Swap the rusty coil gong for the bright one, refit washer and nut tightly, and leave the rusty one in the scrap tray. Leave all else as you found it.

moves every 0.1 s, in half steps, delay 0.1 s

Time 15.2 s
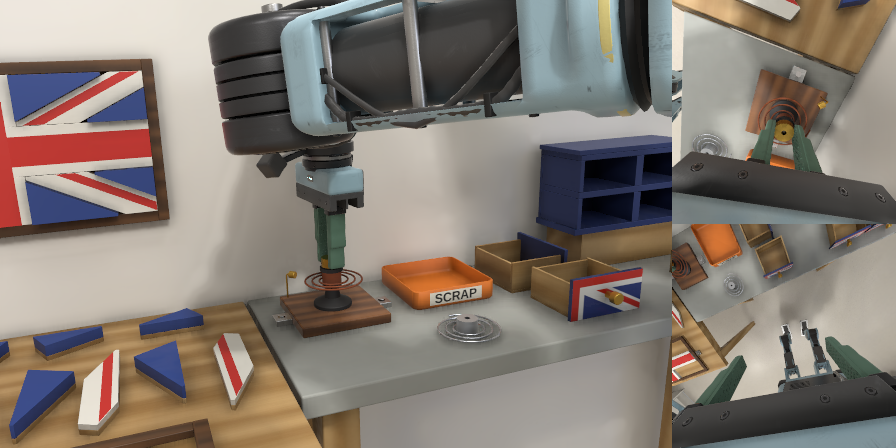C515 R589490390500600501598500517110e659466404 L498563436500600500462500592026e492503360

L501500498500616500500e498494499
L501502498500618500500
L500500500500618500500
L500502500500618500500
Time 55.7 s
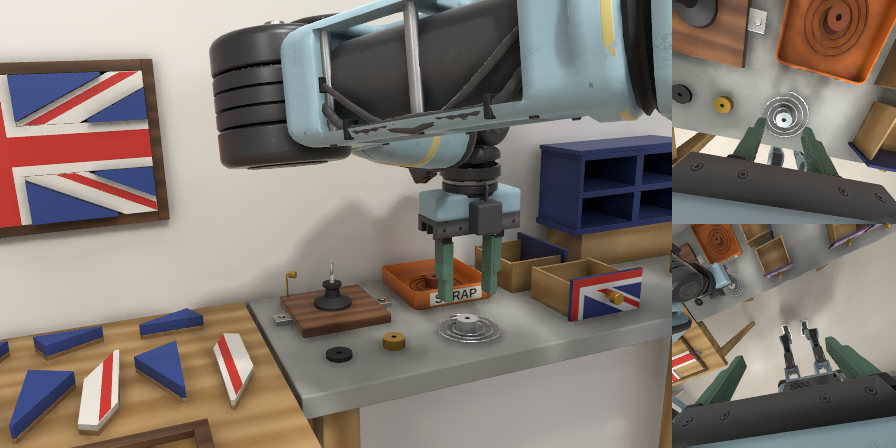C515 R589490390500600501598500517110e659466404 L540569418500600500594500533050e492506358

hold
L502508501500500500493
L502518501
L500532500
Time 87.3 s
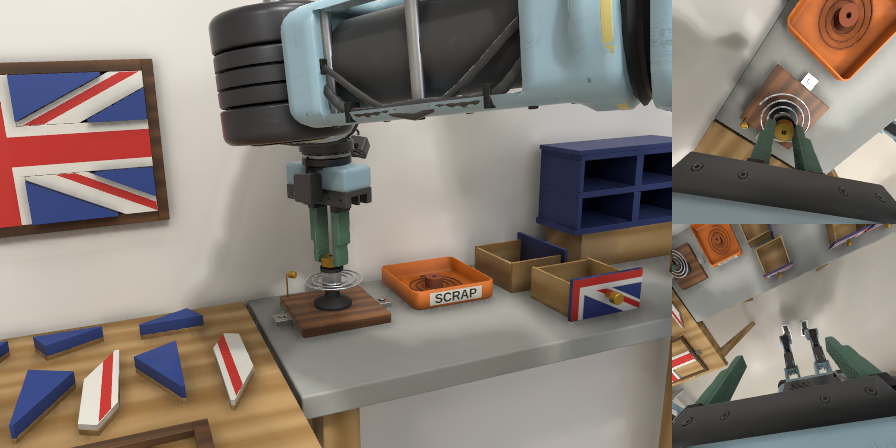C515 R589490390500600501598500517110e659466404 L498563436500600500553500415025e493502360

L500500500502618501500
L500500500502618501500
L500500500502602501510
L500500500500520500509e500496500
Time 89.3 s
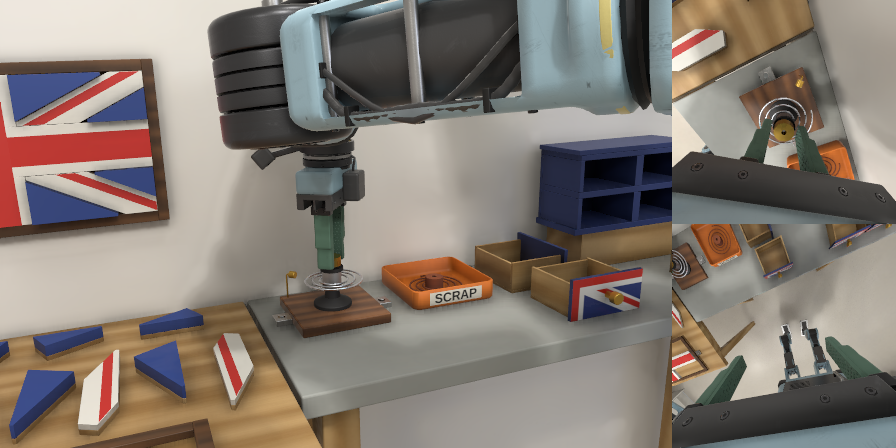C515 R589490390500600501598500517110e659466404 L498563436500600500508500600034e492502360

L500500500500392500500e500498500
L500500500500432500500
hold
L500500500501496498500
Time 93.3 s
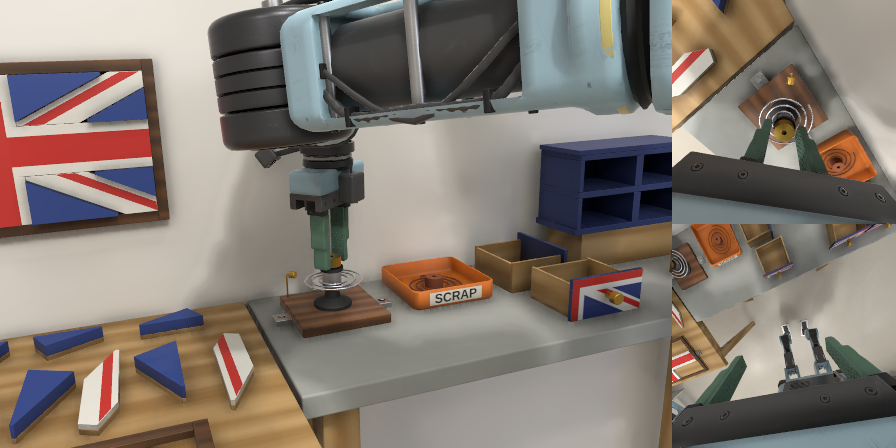C515 R589490390500600501598500517110e659466404 L498563436499600500531500595034e492502360

L500500500501384498500
L500500500500398500466e502498501
L500500500500480500500
L500500500500570500500
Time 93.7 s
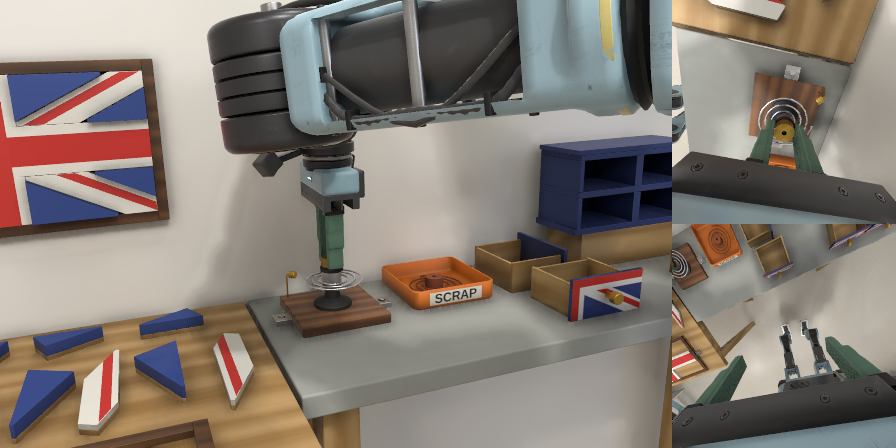C515 R589489390500600501598500517110e659466404 L498563436500600500474500597025e492502360

L500500500500610500500
L500500500500618500500e499494502
L500500500500618500500
L500500500500618500500
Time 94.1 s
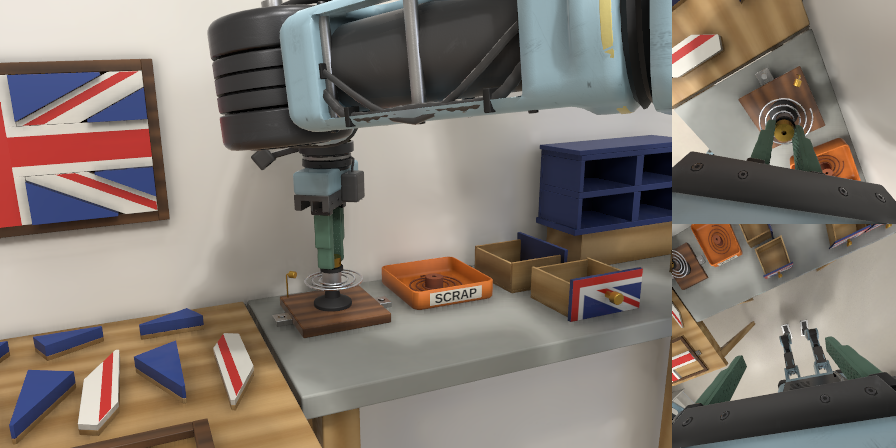C515 R589490390500600501598500517110e659466404 L498563436500600500555500583024e492502360

L500500500500618500500
L500500500499618502500e502494501
L500500500499618502500
L500500500502616501500
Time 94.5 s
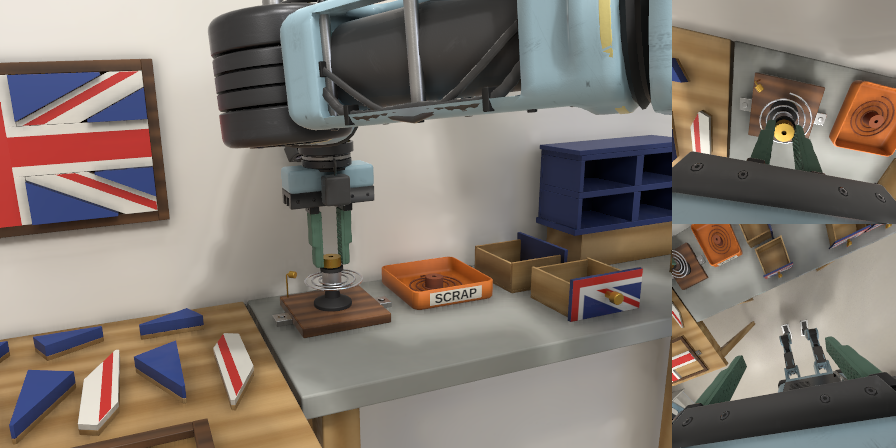C515 R589489390500600501598500517110e659466404 L498563436500600500600500509024e492502360

L500500500502616501500
L500500500500618503500e500494500
L500500500500618503500
L500500500499618502500
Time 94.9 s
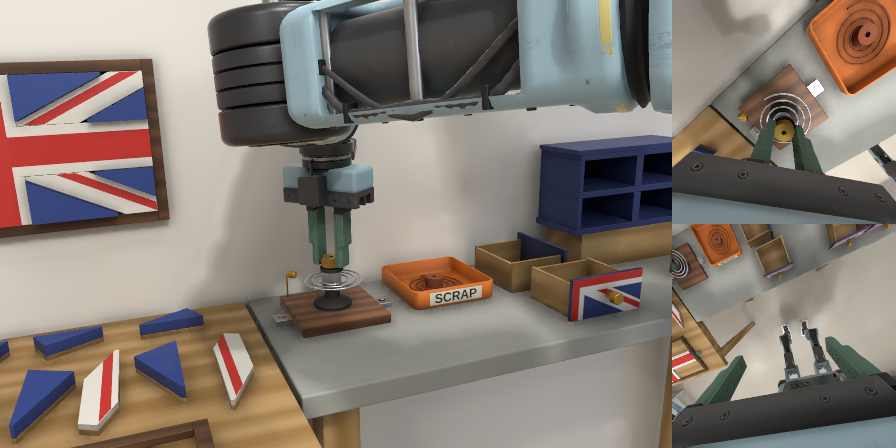C515 R589489390500600501598500517110e659466404 L498564436500600500570500429024e492501360

L500500500500618500500
L500500500500618500500e498494499
L500500500500618500500
L500500500500600500510
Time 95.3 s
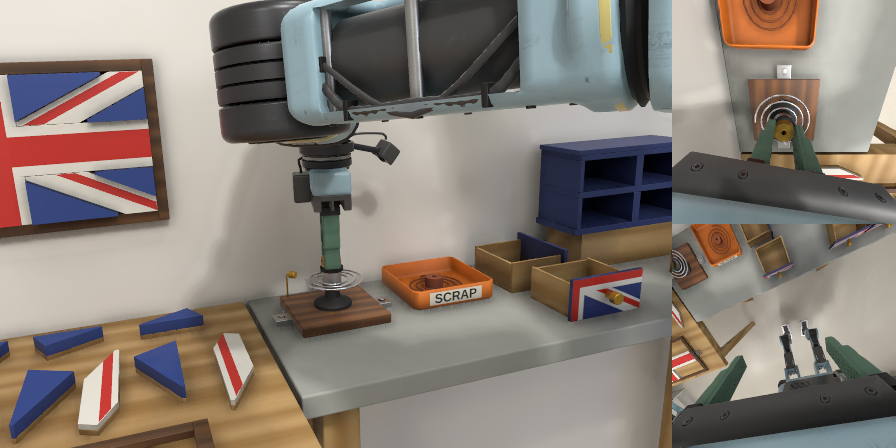C515 R589490390500600501598500517110e659466404 L498564436500600500488500401024e492501360

L500500500500518500500
L500500500500432500500e500498497
L500500500500390500500
L500498500500382500500
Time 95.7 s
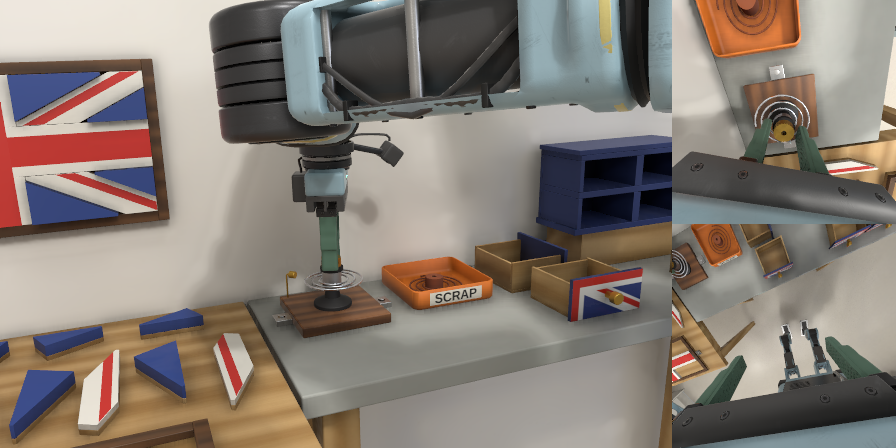C515 R589489390500600501598500517110e659466404 L498563436500600500516500401034e492501360

L500502500500382500500e500500500
L500500500500382500500
L500498500500382500500
L500500500500384500500e500500500
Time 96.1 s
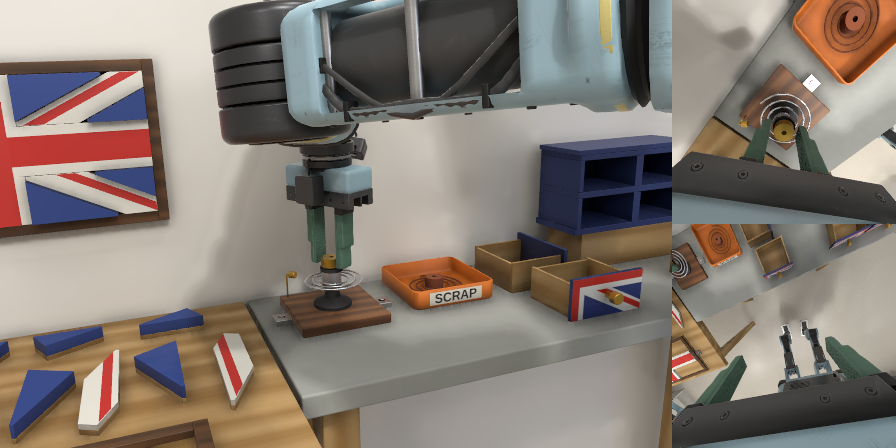C515 R589490390500600501598500517110e659466404 L498563436500600500587500451034e492502360

L500502500500384500500
L500500500500382500500
L500500500500382500500e500500500
L500500500501382498500
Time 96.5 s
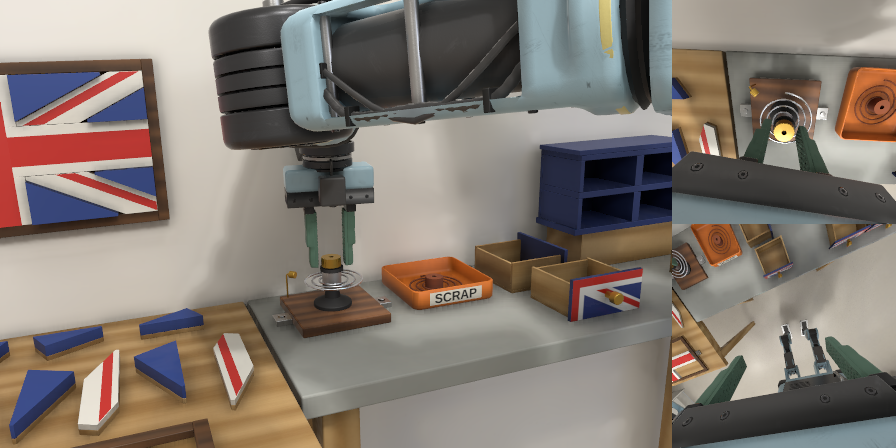C515 R589490390500600501598500517110e659466404 L498564436500600500593501536034e492502360

L500500500501382498500
L500500500500384500500e502500501
L500500500500382500500
L500500500500382500500
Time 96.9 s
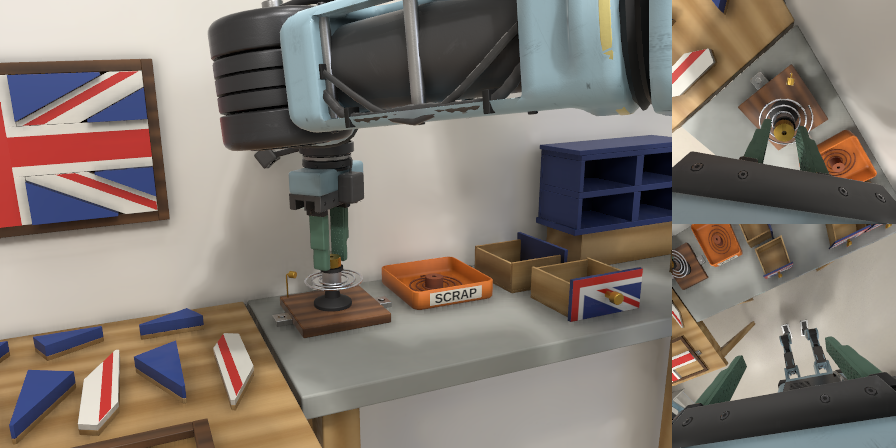C515 R589489390500600501598500517110e659466404 L498563436500600500531500595034e492502360

L501502498500384500500e500502500
L500500500501392498500
L500498500501432498500
L500500500500476500500
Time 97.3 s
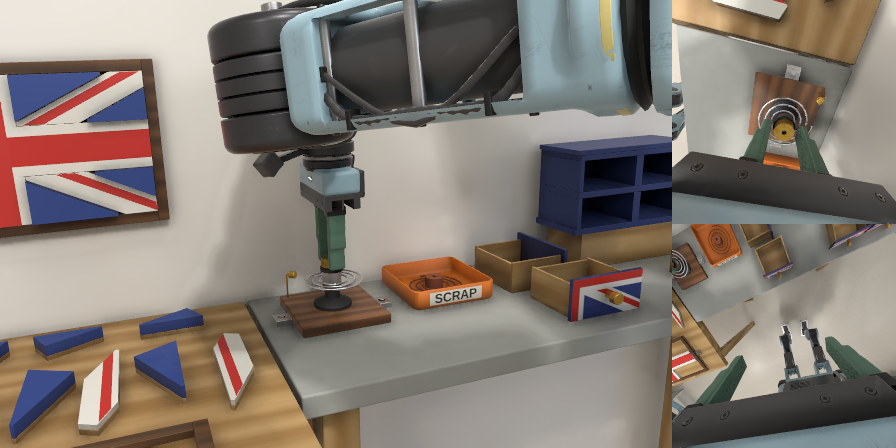C515 R589490390500600501598500517110e659466404 L498564436500600500459500591034e492503359

L500500500500496500500
L500500500
L500500500500508500465
L500500500500550500500
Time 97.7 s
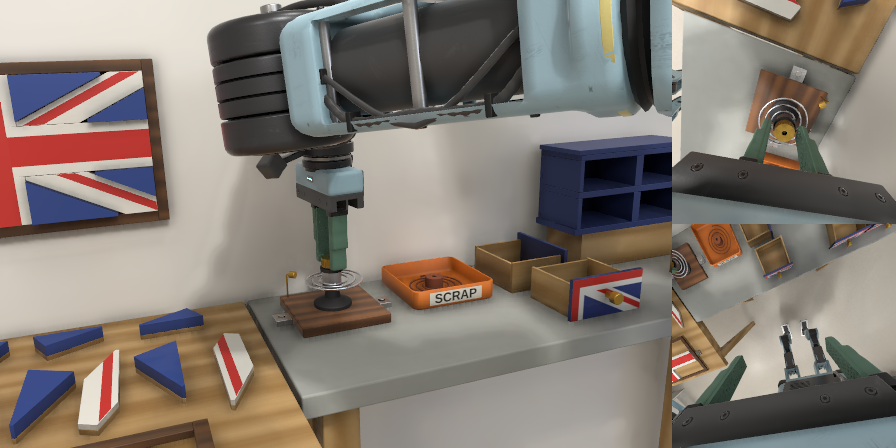C515 R589490390500600501598500517110e659466404 L498564436500600500460500591028e492503360

L500500500500594500500e500494503
L500500500500614500500
L500500500500616500500
L500500500499618502500
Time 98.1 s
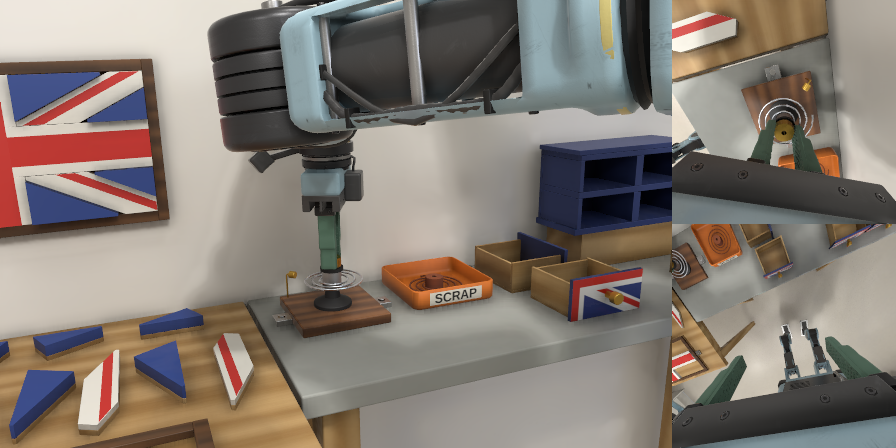C515 R589490390500600501598500517110e659466404 L498564436500600500536500593024e492503360

L500500500502618501500e499494502
L500500500500618500500
L500500500500618500500
L500500500500616500500
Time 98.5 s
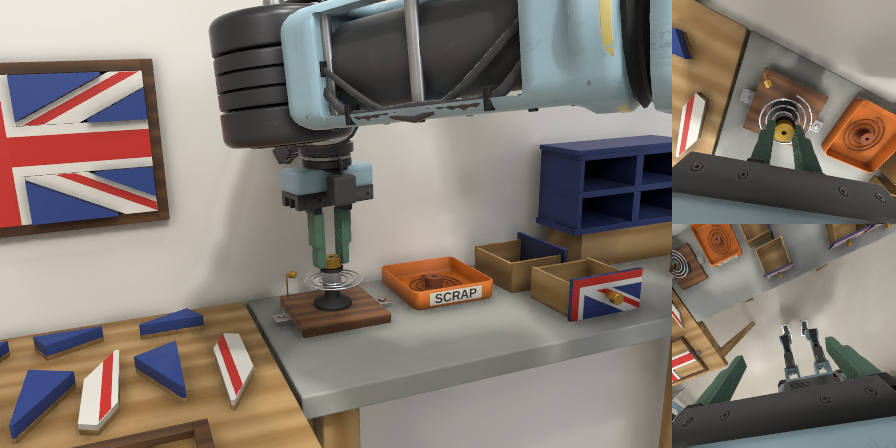C515 R589490390500600501598500517110e659466404 L498564436500600500595500531024e492502360

L500500500502616501500e498494499
L500500500502618501500
L500500500500618500500
L500500500499618502500
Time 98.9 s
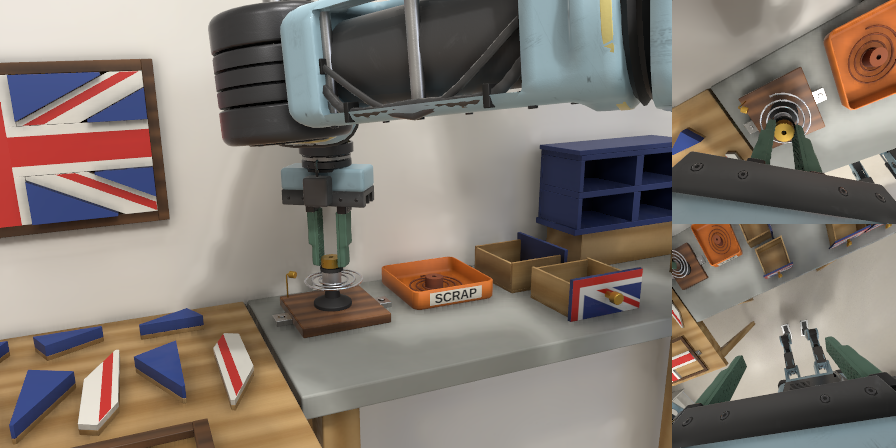C515 R589490390500600501598500517110e659466404 L498564436501600500584500446024e492502360

L500500500500618503500e499494502
L500500500502618501500
L500498500502618501500
L500498500502616501500
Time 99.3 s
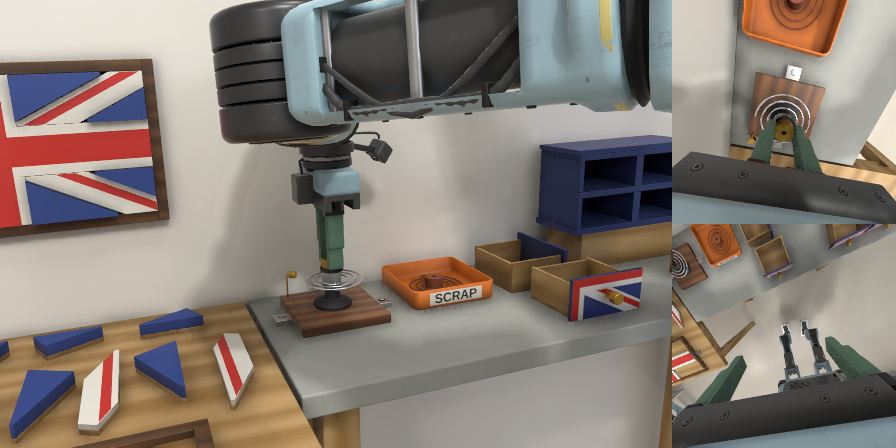C515 R589490390500600501598500517110e659466404 L498564436500600500511500401024e492502360

L500498500500602500510e500494500
L500498500500520500500
L500498500502432501500
L500502500500390500500
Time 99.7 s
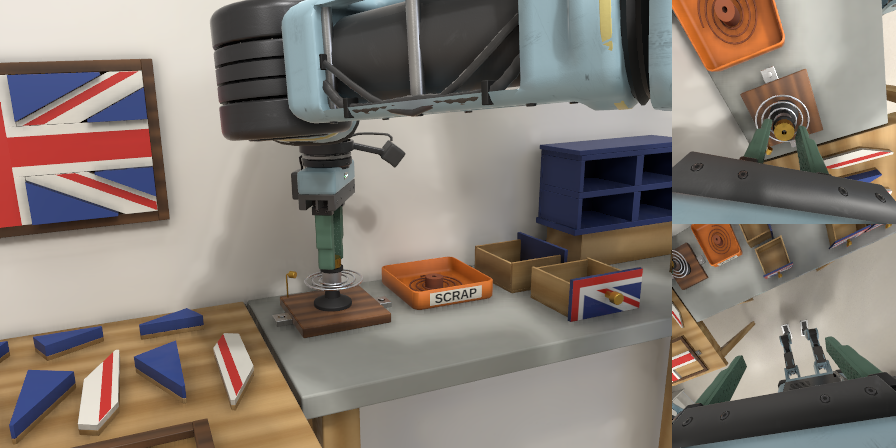C515 R589489390500600501598500517110e659466404 L498563436500600500494500400034e492501360

L500502500500382500500e500498500
L500500500500382500500
L500498500500382500500
L500500500500382500500
